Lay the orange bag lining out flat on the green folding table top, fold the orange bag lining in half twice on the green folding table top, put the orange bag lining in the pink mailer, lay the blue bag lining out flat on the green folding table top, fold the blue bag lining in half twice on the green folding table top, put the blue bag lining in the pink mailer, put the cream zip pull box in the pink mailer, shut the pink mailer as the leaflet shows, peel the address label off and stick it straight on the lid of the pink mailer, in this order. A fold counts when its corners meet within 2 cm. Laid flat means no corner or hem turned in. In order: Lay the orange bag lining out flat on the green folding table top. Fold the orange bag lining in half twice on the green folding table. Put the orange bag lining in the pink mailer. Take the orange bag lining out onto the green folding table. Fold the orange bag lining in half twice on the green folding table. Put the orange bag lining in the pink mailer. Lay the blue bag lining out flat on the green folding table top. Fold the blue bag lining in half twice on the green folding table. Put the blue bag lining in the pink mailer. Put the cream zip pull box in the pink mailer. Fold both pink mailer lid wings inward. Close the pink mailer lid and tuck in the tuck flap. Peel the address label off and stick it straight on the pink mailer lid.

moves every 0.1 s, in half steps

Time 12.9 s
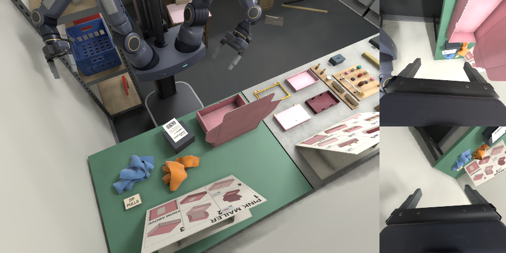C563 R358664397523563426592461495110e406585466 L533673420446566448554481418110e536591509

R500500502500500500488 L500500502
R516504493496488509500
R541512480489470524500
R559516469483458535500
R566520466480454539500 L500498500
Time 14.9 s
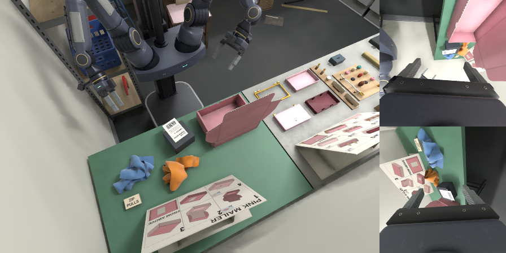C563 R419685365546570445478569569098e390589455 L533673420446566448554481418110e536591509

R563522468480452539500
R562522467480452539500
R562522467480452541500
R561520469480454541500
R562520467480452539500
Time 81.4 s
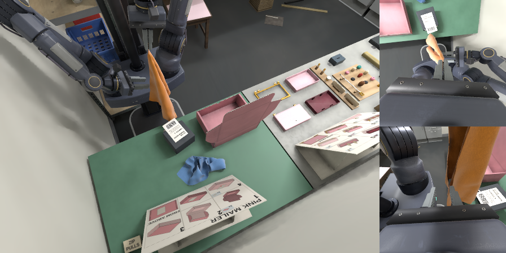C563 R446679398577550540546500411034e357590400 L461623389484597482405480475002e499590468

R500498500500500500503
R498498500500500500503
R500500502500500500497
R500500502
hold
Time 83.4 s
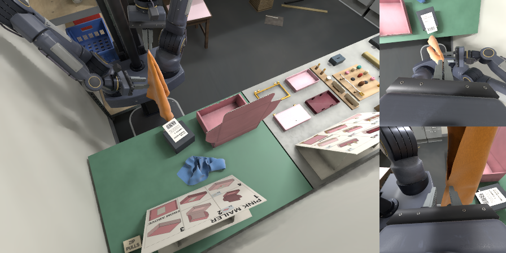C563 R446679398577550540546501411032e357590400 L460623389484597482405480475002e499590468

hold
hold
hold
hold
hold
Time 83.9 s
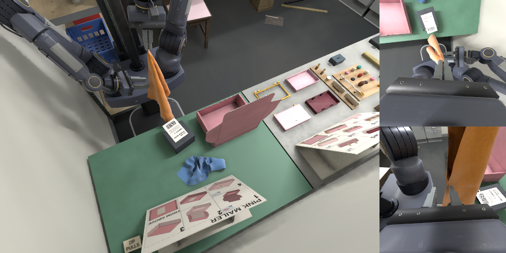C563 R446679398577550540546501411032e357590400 L460623389484597482405480475002e499590468

hold
hold
hold
hold
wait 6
R490496503500498500500 L503500494
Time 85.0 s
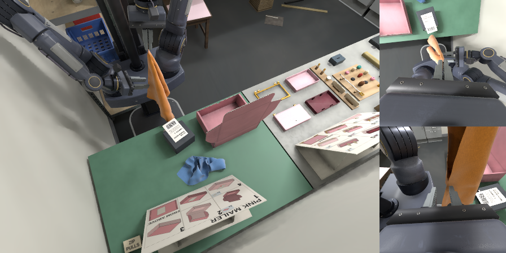C563 R446679398577550540546501411032e357590400 L460623389484597482405480475002e499590468

R479492505500496500500 L508500487
R479494507500496500500 L508498483
R487498508500496500500 L506498485
R503502510
R517504510 L502500498
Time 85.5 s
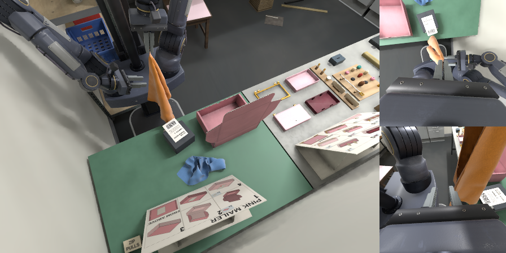C563 R443678399576550542548501413032e355590403 L462623386484597482405480475002e499589466

R520504503
R517504490
R512502484
R510500483
R510500483
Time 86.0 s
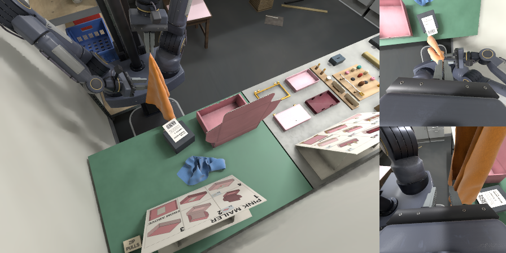C563 R447679396576550542549501413032e360589397 L462623386484597482405480475002e499589466

R510502483
R508500489
hold
hold
hold
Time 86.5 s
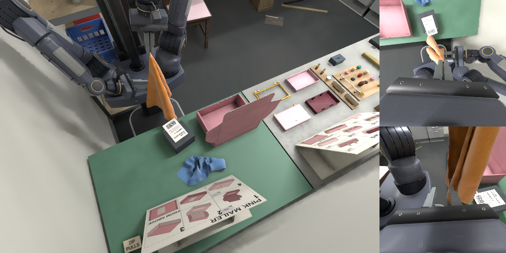C563 R449679394576550542548501413032e361589395 L462623386484597482405480475002e499589466

R500500502
hold
hold
hold
hold
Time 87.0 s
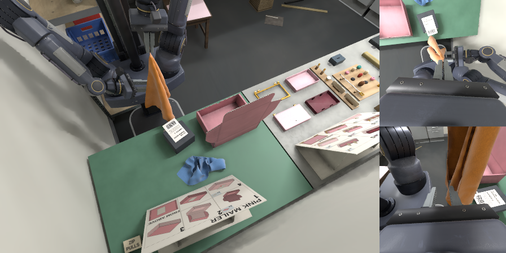C563 R449679394576550542548501412032e361589395 L462623386484597482405480475002e499589466

hold
hold
hold
hold
hold
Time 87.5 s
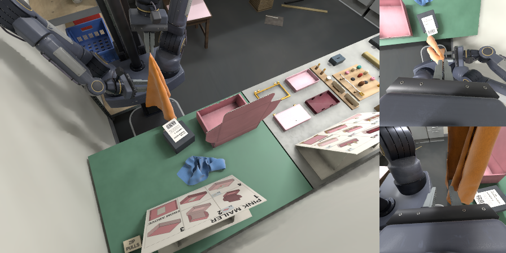C563 R449679394576550542548501412032e361589395 L462623386484597482405480475002e499589466

hold
hold
hold
hold
hold
R508496503
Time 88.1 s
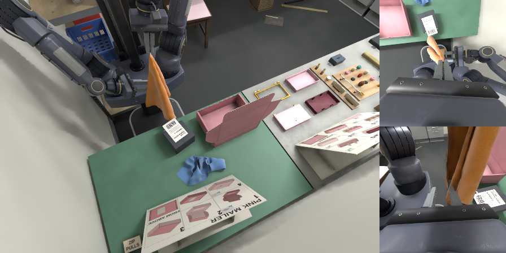C563 R449679394576550542548501412032e361589395 L462623386484597482405480475002e499589466

R515494506
R521496509
R521498509
R521500511
R519500511
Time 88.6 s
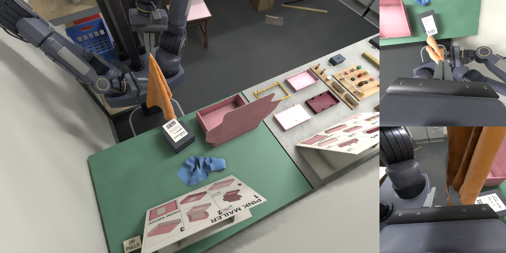C563 R454679396576550542549501413032e364589393 L462623386484597482405480475002e499589466

R519502511
R519504511
R515510510
R509518507
R503522505e527502482
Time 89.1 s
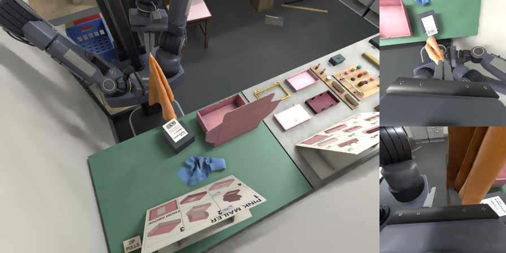C563 R458681398576550542548501413032e368590389 L462623386484597482405480475002e499589466

R501524504
R499526504
R500524502
R498516502
hold
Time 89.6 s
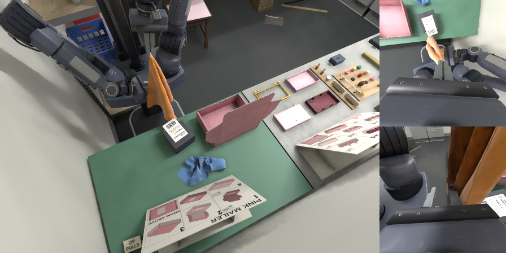C563 R458687398576550542548501413032e374591384 L462623386484597482405480475002e499589466

hold
hold
hold
hold
hold
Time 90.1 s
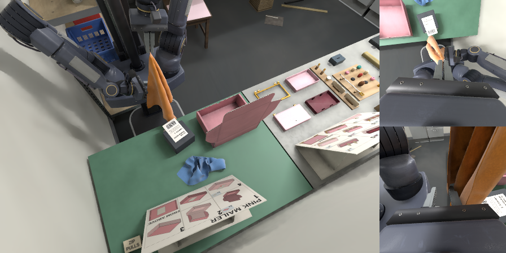C563 R458687398576550542548501412032e374591384 L462623386484597482405480475002e499589466

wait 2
R502504502
R506508503
R508510503
R505510505
hold
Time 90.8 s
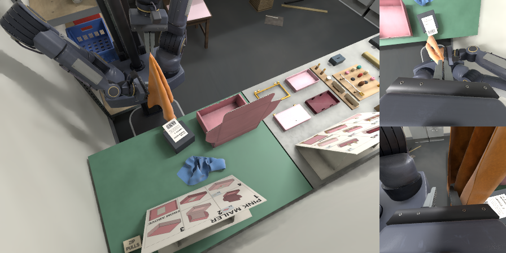C563 R459689399576550542548501412032e377592381 L462623386484597482405480475002e499589466

hold
hold
R500500502498500500497
hold
hold
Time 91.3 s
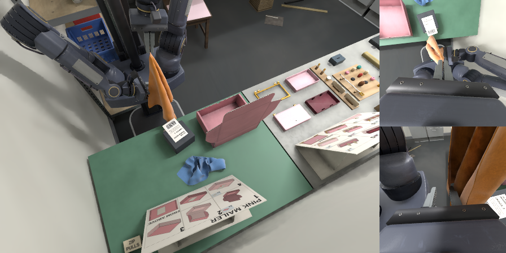C563 R459689399576550542548500412031e377592381 L462623386484597482405480475002e499589466

R500498502500500500497
R500498502500500500497
R500498502500500500497
R498500502500500500497
R498500502500500500497
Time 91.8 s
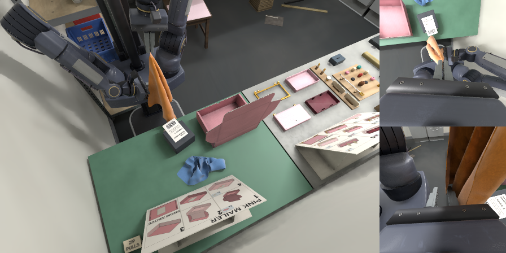C563 R459689399576550542548500412023e377592381 L462623386484597482405480475002e499589466

R498500502500500500497
R500498502500500500497
R500498502500500500497
R500498502500500500497
R500500500500500500497
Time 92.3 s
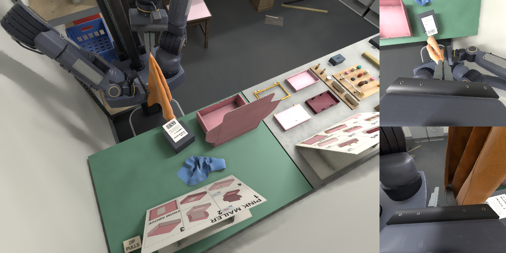C563 R459689399576550542548501412016e377592381 L462623386484597482405480475002e499589466

R500500500500500500497
R500500502500500500497
R498498502500500500497
R498498502500500500497
hold
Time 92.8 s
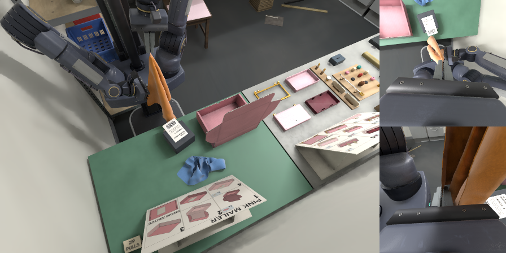C563 R459689399576550542548501413005e377592381 L462623386484597482405480475002e499589466

R500500502500500500497
hold
hold
hold
hold
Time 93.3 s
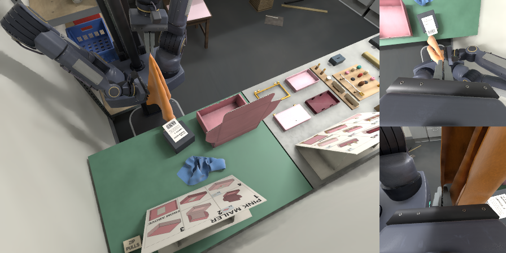C563 R459689399576550542548501413002e377592381 L462623386484597482405480475002e499589466

R500498502500500500507
hold
hold
hold
R498500502
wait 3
R477488489498500502500 L495500505501488504500
R453474475497500506500 L489500507503478508500
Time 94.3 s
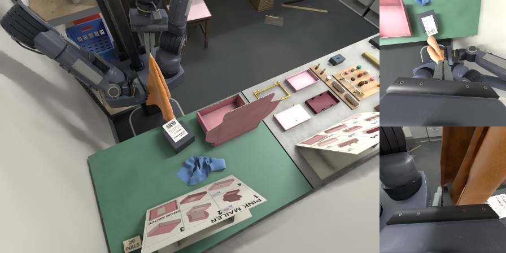C563 R458689398575551542548501413002e375591382 L462623386483597482406479472002e499589466

R434464465495502507500 L484500510503470508500
R429462462495502507500 L483500510503466510500
R427462460495502509500 L484500510505466511500
R427462460497502510500 L484500510505466511500
R429464460497502510500 L485500508505466511500
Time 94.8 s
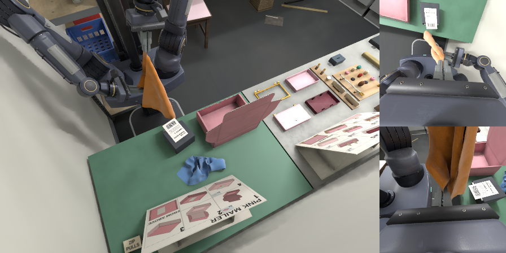C563 R440679388572557538547500412002e356590401 L458623388480596480421472446002e499590468

R427462460495502509500 L487500508502464512500
R429462460495502509500 L487500508503466510500
R427458460494502511500 L485502508505464511500
R429458460492504513500 L485504506504464513500
R431454460488508516500 L485506504504462515500
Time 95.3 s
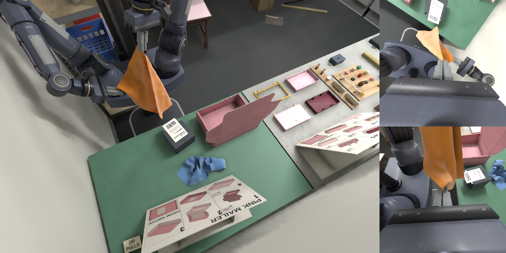C563 R421669377568566533544500410002e347592417 L454624389477594477446468423002e500590471

R435450461485510518500 L486510502506462515500
R437446461481512522500 L484512500506460515500
R439440461476516527500 L484516496506458517500
R442436464472520530500 L483516494505458519500
R444434464469522532500 L483520492507458519500
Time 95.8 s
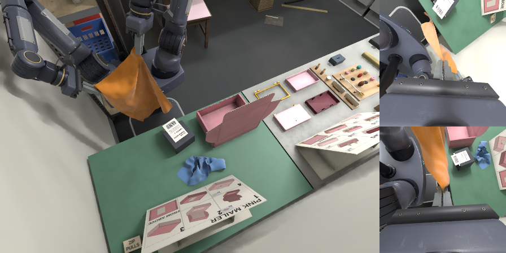C563 R405655367555583511533490406002e342597432 L450627388473592472482467407002e500591473

R444434464469522532500 L483520490507458519500
R445432462467522532500 L485520490507456519500
R444430464467522532500 L485520490507458519500
R448436469472520528500 L487518490505462519500
R455444472476518525500 L489516492506466515500
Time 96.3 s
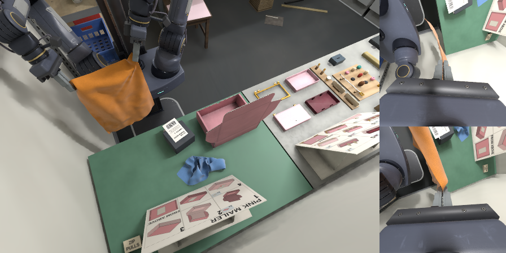C563 R390637357529593477519471406002e342599440 L446633386468589468522474406002e500591473

R474466482486510516500 L492508497503478508500
hold
L500500500
R500500502
hold
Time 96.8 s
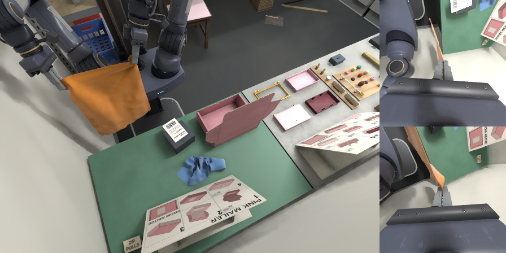C563 R387633355521593470517467407002e343599441 L445634385468588466532476408002e500591473

hold
hold
R502500500 L502500500
hold
hold
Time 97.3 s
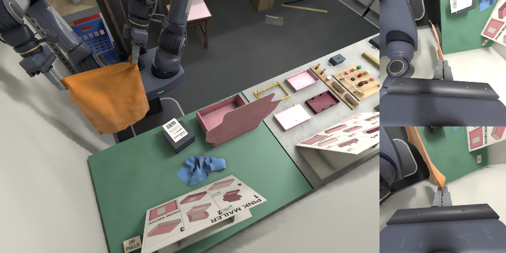C563 R387633355521593471517467407002e343599441 L445634385468588466532476408002e500591473

hold
hold
hold
hold
hold
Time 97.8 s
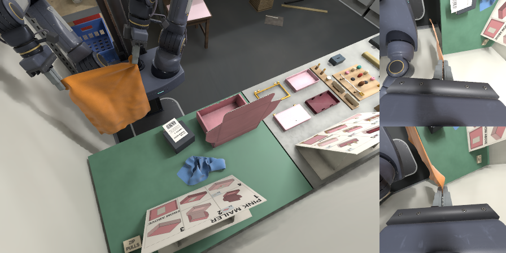C563 R387633355521593471517467407002e343599441 L445634385468588466532476408002e500591473

hold
hold
hold
hold
hold
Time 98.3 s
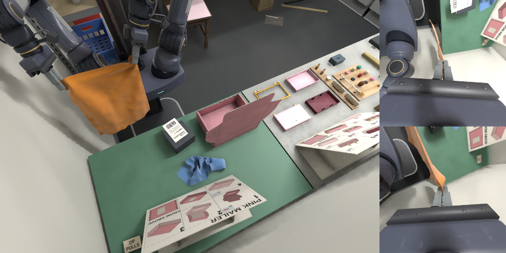C563 R387633355521593471517467407002e343599441 L445634385468588466532476408002e500591473

hold
hold
hold
hold
R494528501502504500500 L494528501500500502500
R486560502504508501500 L486560500499498504500
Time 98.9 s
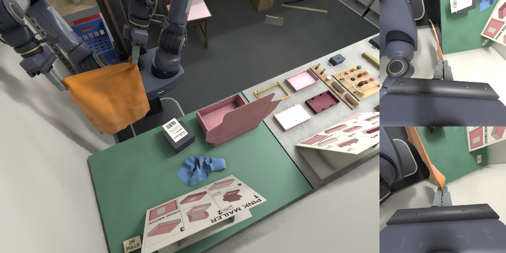C563 R387635355521593471517467407002e343599441 L445636385468588466532476408002e500591474

R478588501506512501500 L480588499497498504500
R476600501508514501500 L476600501495498505500
R473608502510514501500 L476610501495498505500
R473610502510514501500 L476612501497496506500
R476610501508514503500 L476612499
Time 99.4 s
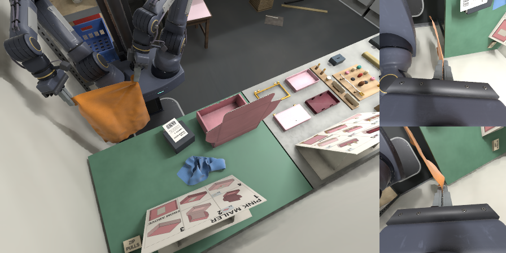C563 R381661355517595476506474404002e345599443 L439662384465586463535475410002e500590470

R478612499507512507500 L478612497500498502500
R480610497505508509500 L482612496e470486425
R483610494505506511500 L485612494
R487610490502504512500 L488612488500500498500
R492610483502504514500 L495612481503498496500
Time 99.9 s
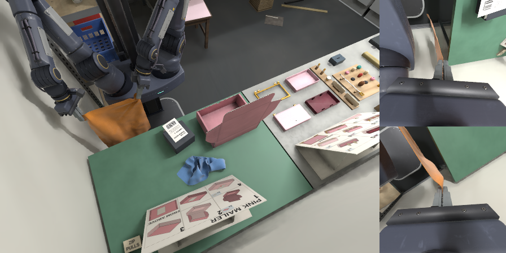C563 R376690354508598480501480402002e350592429 L434691383465586463536476410002e491587448

R503602466502502514500 L507604465505500495500
R515594450502498512500 L519596450507500493500
R529582435503494510500 L531584434507500493500
R536572428503494510500 L538572427505500493500
R542560417503494508500 L543562419505500495500
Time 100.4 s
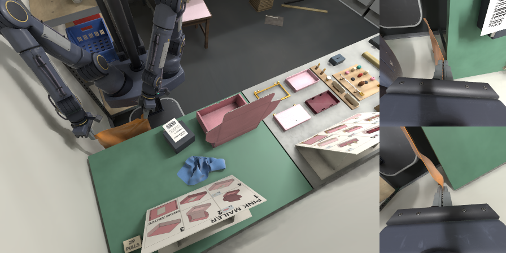C563 R380715340498599483505483402002e359592388 L439715369470590468534479409002e483595418

R545548411501496506500 L546550416507498495500
R547534406 L549534410507498493500
R548522404 L550522404505498493500e544550447
R545512407 L547512410505498497500e544548458
R545510411 L547508412505496497500e538546461
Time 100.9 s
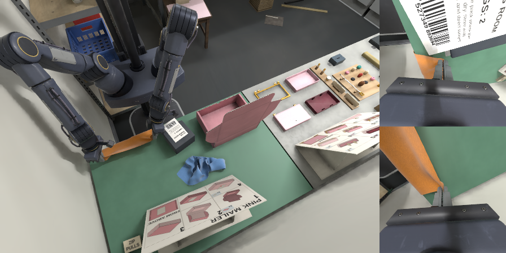C563 R392724316495599484507484401002e369603364 L451724345474593473535483408002e493608402

R542506415 L542504417
R540504419 L542504419502496498500
R542504417 L542504419502494498500
R542504415 L544504417504494499500
R540504417 L542504419502494498500
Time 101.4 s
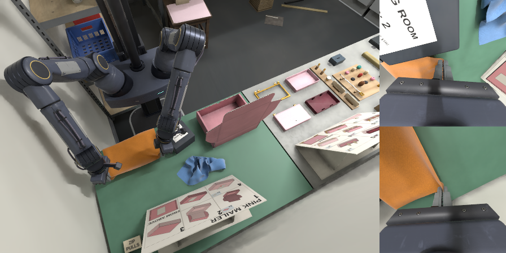C563 R403726293495599484507484401002e375614351 L462726323477594476538486409002e498620393

R540504419 L542502419502494498500
R542504417 L542502419502496498500
R542504419 L542504419502496498500
R536506428 L536506428502496500500
R531508438 L533508438502496500500
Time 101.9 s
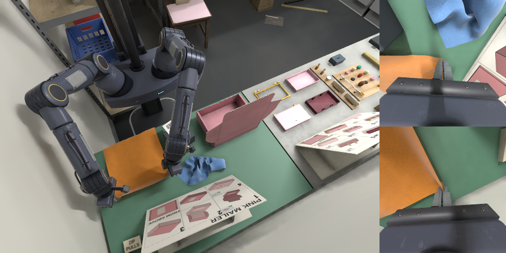C563 R413728272495599484507485401002e383628340 L473727301479595478542488410002e498635383

R527510447 L527510447
R525512453 L523512453
R525514453 L523512453
R522514459 L522512459
R513508478 L513508476
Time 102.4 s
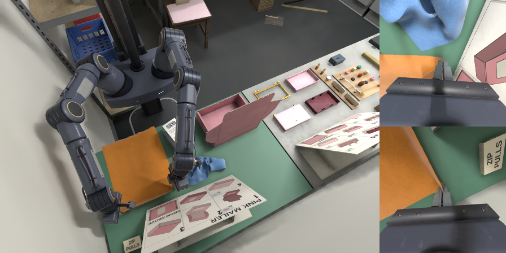C563 R419731259495599484507484401002e391644334 L479731288479595478543489410002e494652377

R505500493
hold
hold
R500500502500500502500
hold
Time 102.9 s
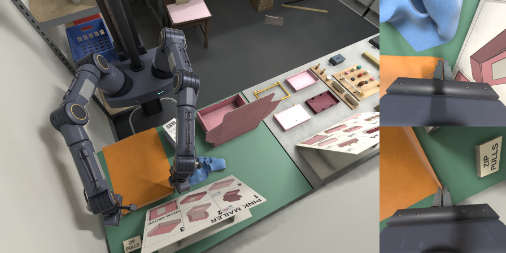C563 R420732257495599484507484402002e392645334 L480731287479595478543489410002e493654376

hold
hold
hold
R505496497 L502500502
R507496491500500500518 L502500500500500500518
hold
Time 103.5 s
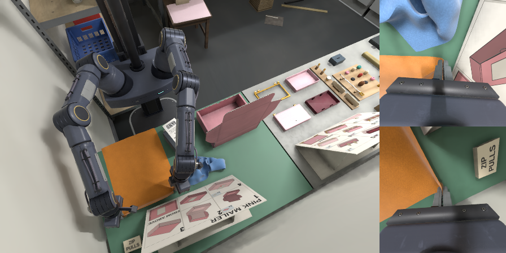C563 R421732256495599484507484401002e393647334 L480731287479595478543489410002e493655376

hold
R500498502
hold
hold
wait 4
R502498500
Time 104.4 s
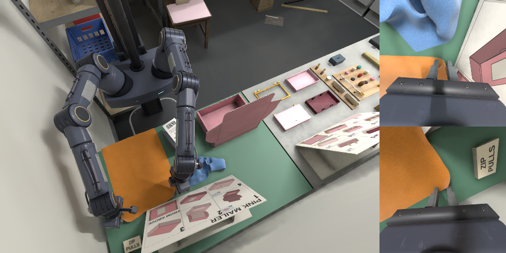C563 R421732256495599484507484402020e394648333 L480732286479595478543489410020e492655376

R508498489 L505498497
R513500478 L507498491
R516498470 L506498489
R514490474 L505488491
R507460491 L502460498
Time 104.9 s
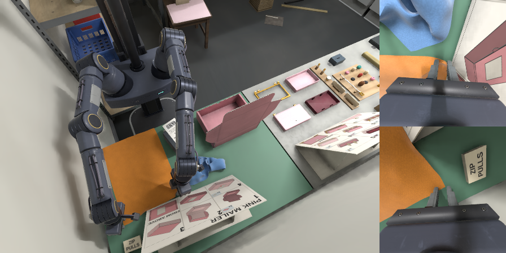C563 R424731249495599484507484401020e401661332 L481731284479595478543489410020e490661374

R501434506498500500526 L499436506498500498526
R497434522497504495500 L495438509499502496500
R495460534495508493500 L492460511499506494500
R493474537495512491500 L491472509499508494500
R495476538495512491500 L493472507497508494500
